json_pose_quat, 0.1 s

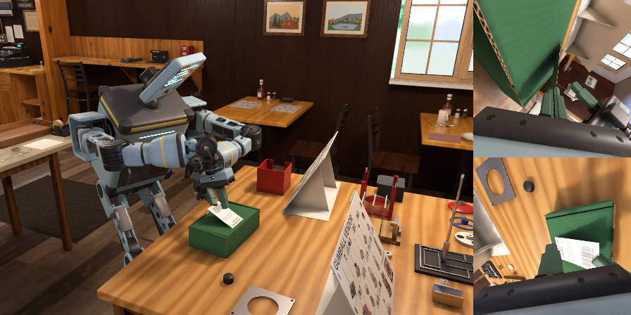R 684 -42 169, 32 11 -94, -89 -32 -33, 0. L 591 -20 130, 89 -30 -34, 39 14 91, 0. Base. Camera 1578 -778 759, -71 62 -34, 66 75 1
{"right": {"position": [0.684, -0.042, 0.169], "rotation": [0.138, -0.805, 0.568, -0.099], "gripper": 0.000}, "left": {"position": [0.591, -0.020, 0.130], "rotation": [0.505, 0.596, 0.561, 0.273], "gripper": 0.000}, "base": [0.000, 0.000, 0.000]}

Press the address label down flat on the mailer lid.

{"right": {"position": [0.681, -0.014, 0.154], "rotation": [0.139, -0.805, 0.568, -0.099]}, "left": {"position": [0.587, -0.022, 0.114]}}
